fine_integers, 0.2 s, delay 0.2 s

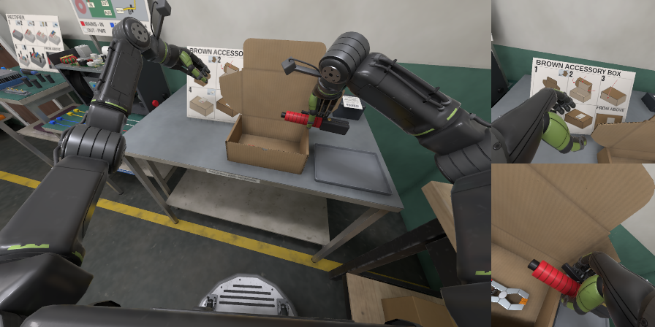R 567 -182 157, 0 -1 -100, 95 -32 0, 40, tips 16 18 124, 21 75 125, 3 72 125, -13 70 121, -27 69 109. L 719 177 231, 10 -70 -71, -99 -14 0, 60, tips 15 -9 124, 21 -84 126, 4 -84 125, -12 -85 122, -27 -87 109. Base. Camera 103 4 448, 67 3 -74, 5 -100 0
56735,-18209,15728,25493,18300,-59,4045,1581,1839,12438,2066,7520,12531,345,7248,12541,-1268,6962,12145,-2727,6942,10932,71887,17722,23091,19019,-16516,7815,5991,1455,-926,12438,2094,-8410,12567,410,-8424,12535,-1237,-8487,12159,-2738,-8683,10919,0,0,0

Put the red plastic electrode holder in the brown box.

59267,-8844,14731,24728,17985,872,2566,1481,5139,11438,2041,5475,12031,391,6134,12211,-1197,6450,12013,-2727,6925,10931,71883,17808,23035,19017,-16519,7817,5968,1451,-960,12429,2091,-8431,12567,412,-8481,12537,-1240,-8452,12159,-2731,-8688,10916,3,0,1
